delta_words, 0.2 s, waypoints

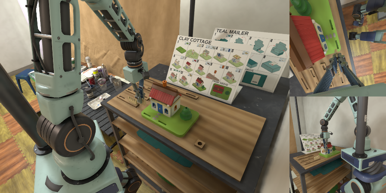R -75 484 618, 0 100 1, -67 1 -74, 6. Base. Camera 598, -7 61 79, 99 11 0

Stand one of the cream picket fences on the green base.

R right 18 down 23 near 22 tipaway 0 close 6
